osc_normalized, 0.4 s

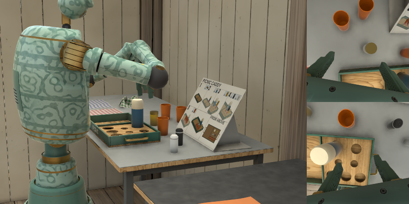R 411 -41 218, 12 4 -99, 30 -95 0, 70. L 524 275 205, 35 -10 -93, -26 -96 0, 100. Base. Camera -281 -1869 556, 37 91 -19, 93 -37 0

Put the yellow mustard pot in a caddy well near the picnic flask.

[0.026, -0.413, -0.053, 0.033, -0.145, -0.128, -0.16, 0.072, -0.155, -0.088, 0.054, 0.202, -0.066, -0.60, 0.000, 0.000, 0.000]
